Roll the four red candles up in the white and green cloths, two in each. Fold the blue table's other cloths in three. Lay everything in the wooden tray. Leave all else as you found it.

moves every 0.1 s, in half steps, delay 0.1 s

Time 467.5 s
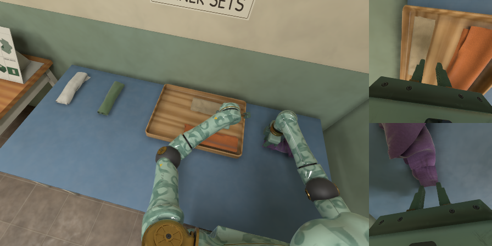C557 R618712360501600504466504406029e627659287 L558693381511586549481550416029e494660314

R502512499502500499500
R502514499
R502512499
R500506497
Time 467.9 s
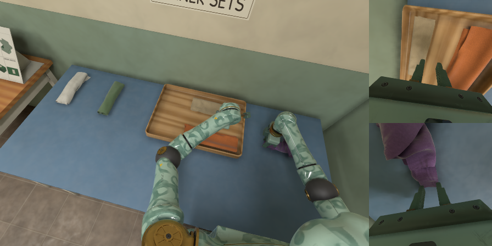C557 R618714360502600504466505406029e626659286 L558693381511586549481550416029e494660314

R499502498
hold
hold
hold
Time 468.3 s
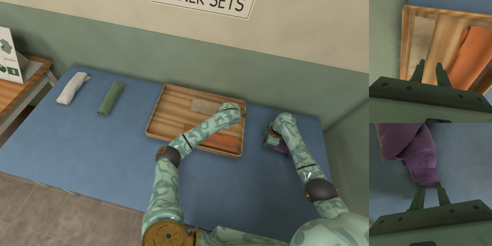C557 R618715360502600504466505406029e626660286 L558693381511586549481550416029e494660314

R500500500
R500504500
R499506498
R499506498
R500506500
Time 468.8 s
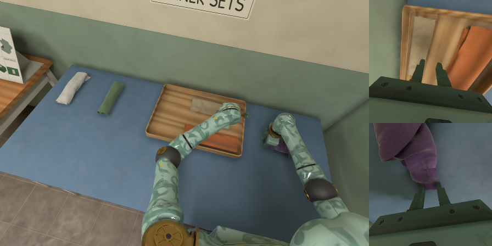C557 R618716361502600504466505406029e626660286 L558693381511586549481550416029e494660314

hold
R500508497
R500506497
hold
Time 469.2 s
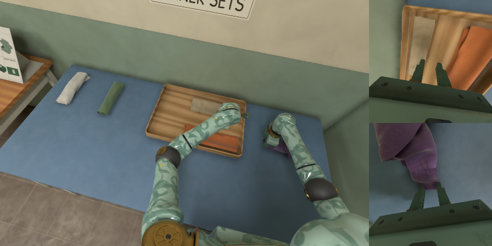C557 R618716361502600504466505406029e626659286 L558693381511586549481550416029e494660314

R500506500500500500496
hold
R501506502501500502496
hold
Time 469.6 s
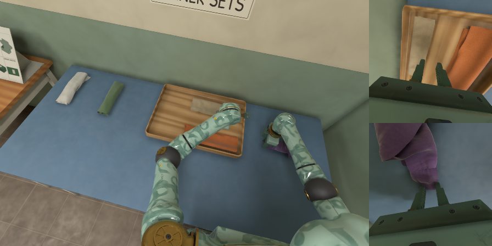C557 R618716361502600504466505406022e626659287 L558693381511586549481550416029e494660314

R502504503500500500496
hold
R501506502500500500496
R501506502
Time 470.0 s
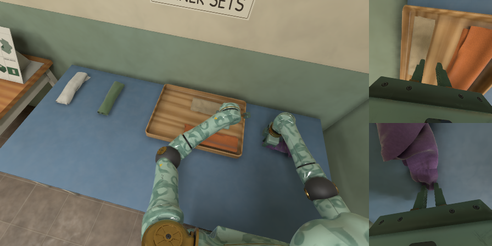C557 R619716361502600504466504406014e625658287 L558693381511586549481550416029e494660314

R502504503500500500496
R502506503
R502506503502500499497
R502504503
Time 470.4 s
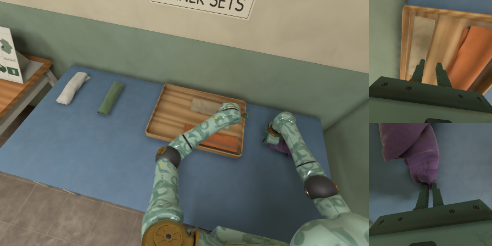C557 R619716362502600504466504406008e625657288 L558693381511586549481550416029e494660314

R501506502500500500497
R501506502
hold
hold
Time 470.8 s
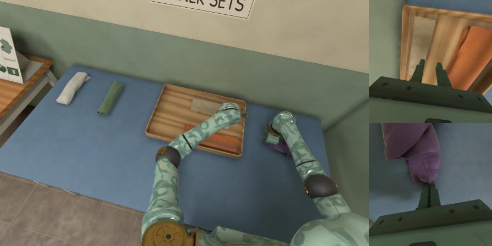C557 R619716363502600504466505406003e624655289 L558693381511586549481550416029e494660314

R500506497501500502497
hold
hold
R501494494500492500506 L496498495
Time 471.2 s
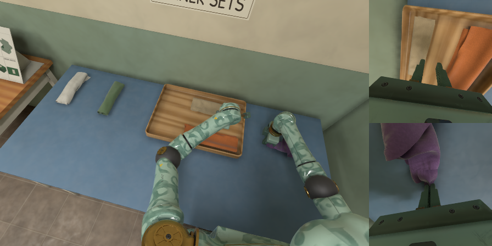C557 R619716363502600505466505406002e625656288 L558693381511586549481550416029e494660314

R501478492502484499500 L495496489
R502460489503476498500 L493492483499500498500
R501448484503470498500 L490490480498502497503
R501446484506466495500 L486492478496502495500
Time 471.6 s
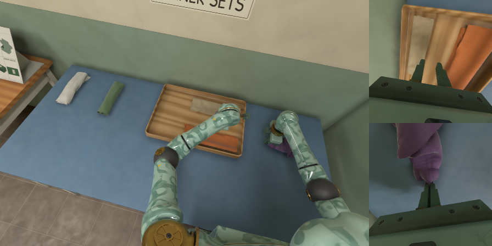C557 R619709361502600508483508402003e629661285 L556692378512587548481550415032e491661313

R501450484508466494500 L485492479495500494500
R499452486508466494500 L486494478494500495500
R499454486508466494500 L485494479494500495500
R499454486508466494500 L485494479494500492500
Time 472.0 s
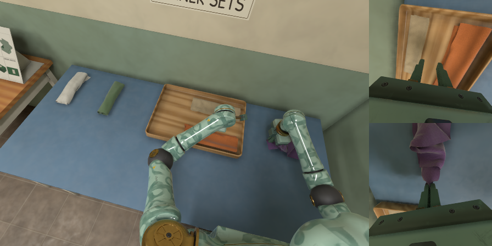C557 R619698357504599515509515402003e633664282 L553691373516588545483547413032e486662312

R499456486508466494500 L482494479494500492500
R498458487508466494500e524500492 L482494479495502494500
R498458487510466493500 L483494480495502494503
R498458487510466493500 L483496480492500493500
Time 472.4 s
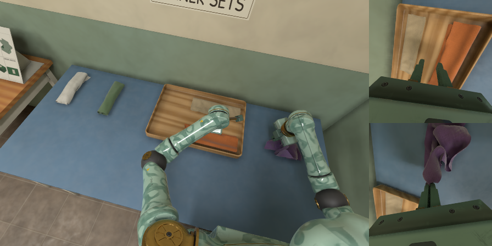C557 R619689354505597523535520408003e638665279 L549690369521588542485545412035e480663310

R498460484508466494500 L483496480492500493500
R497460485508466494500 L485496479495500494500
R497460485508466494500 L485494479495500494500
R497460485508466491500 L486496478494500492500
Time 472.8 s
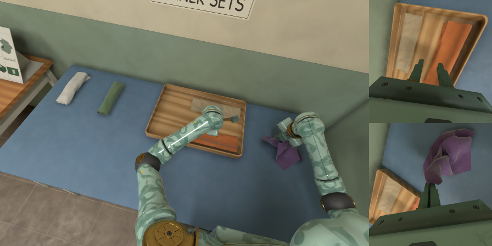C557 R618681351503595530558523422003e643665278 L545689365525589538488542410035e474663308

R497460485510468490500e526488495 L489496478492500493503
R495460486509468488500e535478497 L489496478492500493500
R497460485509470486500e537470500 L489496478492500493500
R495460484510470483500e530474500 L489498478492498493500
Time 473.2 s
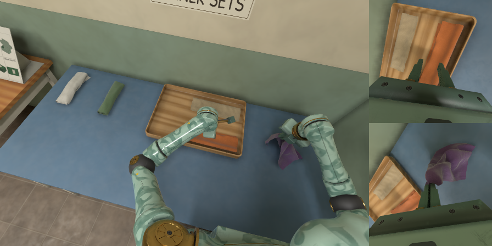C557 R617672347504592538577522440003e649661277 L543688361530589533490537408038e470664306

R493460483510470483500e526476501 L489498478491498492500
R491460484508470484500e521476502 L489496478491498492500
R491460484508470484500e521474502 L489496481494498492500
R488460484511470485500e518476501 L490496480494498492500
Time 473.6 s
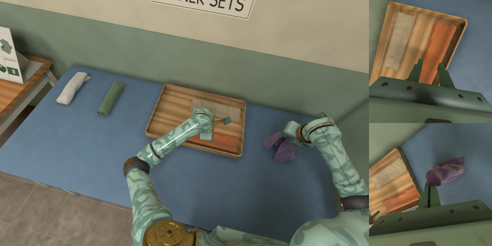C557 R615664344506589545591514460003e654656277 L541687356535589529494533406038e465664304

R488460484511470485500e518474501 L489496478491498492503
R485462483508470484500 L492496479491498492500
R487464485508472484500 L492498479492498493500
R490478490506482491500 L495498486495498496500
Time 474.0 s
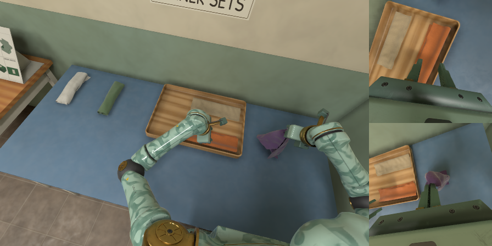C557 R612656340506585553598505482003e657651277 L539687352540589524497528404041e461664301

hold
hold
R502500499500500500500
hold
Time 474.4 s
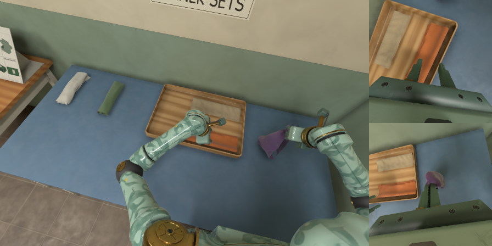C557 R612656340505584554599504485003e657651278 L539687351540589524498527404041e461663301

R496490495502492496500 L498498494499500498500
R491476492507480490500e513478501 L495498486495498494500
R487466485509474486500e516470501 L491498482494498492500
R484462482510470483500 L491498477492498493500
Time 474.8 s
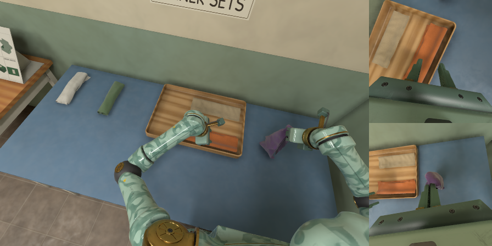C557 R610651338504582558600497497003e660647277 L537687349543588522500524403041e458664299

R483464483510468483500 L493496478491498492503
R483466483510470483500 L495498476491498492500
R483466483510470483500 L495498476492498493500
R483466483510470483500 L495498476494498492500
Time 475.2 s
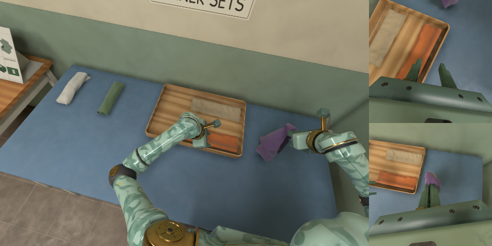C557 R606644335500577564597484519003e660644278 L536686344547586517503518402044e455663297

R485466483510472483500 L495498476493498490500
R485466483510474480500e506474505 L497498475494498492500e487508482
R485468483511474477500e506466505 L497498475494498492500
R485468483511476475500 L497498475496498491500
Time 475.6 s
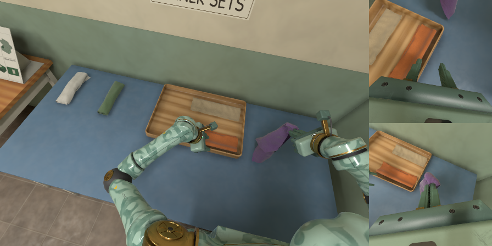C557 R603637331498572569587467536002e661639279 L535686339552584514506513401044e451664293

R485468483511476475500 L497498475496498491503
R483468483512476476500e504466505 L497498475497500492500
R483470483512476476500e505462504 L498498477497500492500
R483470483512478476500e499470506 L497498475496498491500
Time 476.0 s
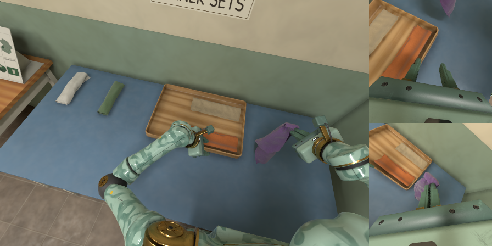C557 R600632328499567575574451546002e661634280 L535685335557581513507511401047e448665289

R483470483509476476500e496474508 L497498475496498491500
R481470484509476476500e499468506 L498498474496498491500
R482472486512476476500e500468503 L498500474497498492500
R483472483512476476500e495476504 L497498475497498492500
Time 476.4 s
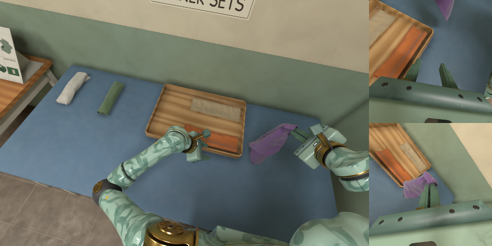C557 R596625325496560580552433553002e661625282 L534685329562577512510507401047e444665283

R481472481512478476500e490484507 L498498474496498491503
R480472483511478475500 L498498474494498492500
R479474485511476475500 L498498474495498494500
R480474483512476476500 L497498472496500491500
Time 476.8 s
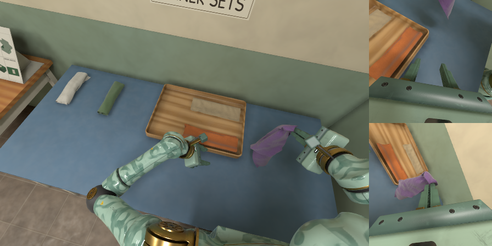C557 R592619321493554584528421554002e659622283 L533685323567574510512503401050e441665278

R481478484512480479500e495482504 L498498477497500492500
R486482488507484482500e500478500 L499498481498498494500
R492488493505490489500e502486499 L501500487
Re502496499 L501500494499500498500
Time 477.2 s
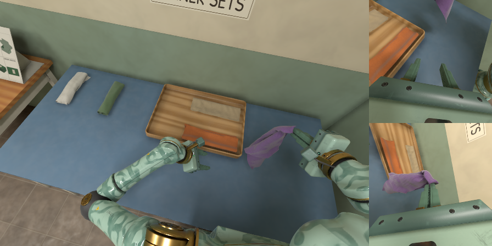C557 R589616319489551586511415551002e659618284 L533685319570571510513501401050e438665274

R499498498
R499500498
hold
hold
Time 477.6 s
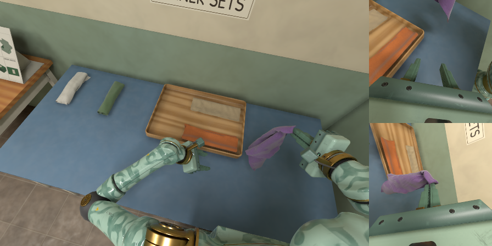C557 R589616319489550586511415551002e659618284 L533685319570571509513500401050e438665274

hold
hold
hold
hold
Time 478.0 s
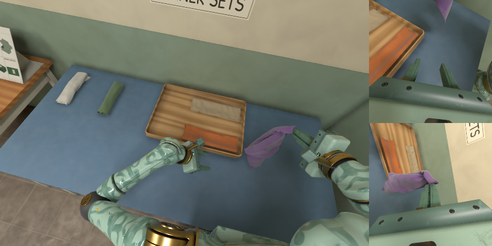C557 R589616319489550586511415551002e659618284 L533685319570571509513500401050e438665274

hold
hold
hold
hold
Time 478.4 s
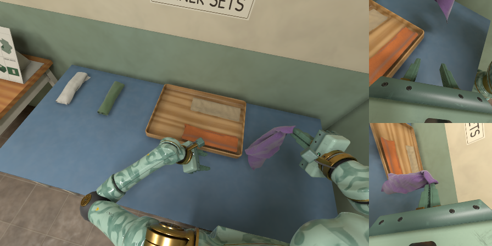C557 R589616319489550586511415551002e659618284 L533685319570571509513500401050e438665274

hold
hold
hold
hold
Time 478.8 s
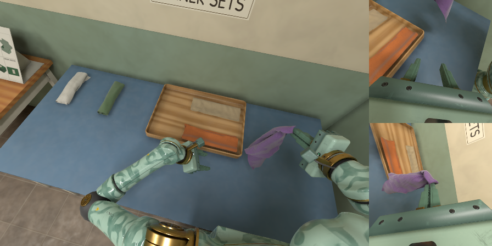C557 R589616319489550586511415551002e659618284 L533685319570571509513500401050e438665274

hold
hold
hold
hold
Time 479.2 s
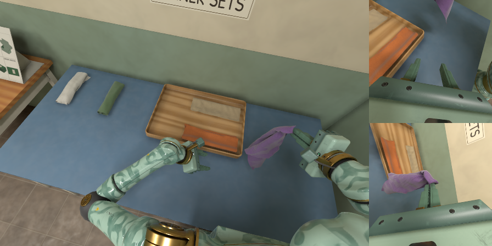C557 R589616319489550586511415551002e659618284 L533685319570571509513500401050e438665274

hold
hold
hold
hold
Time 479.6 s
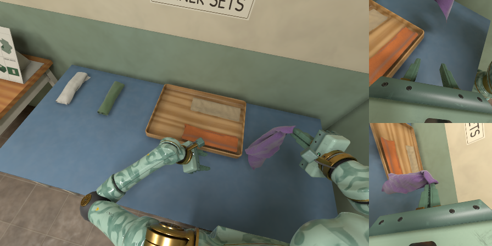C557 R589616319489550586511415551002e659618284 L533685319570571509513500401050e438665274

hold
hold
hold
hold
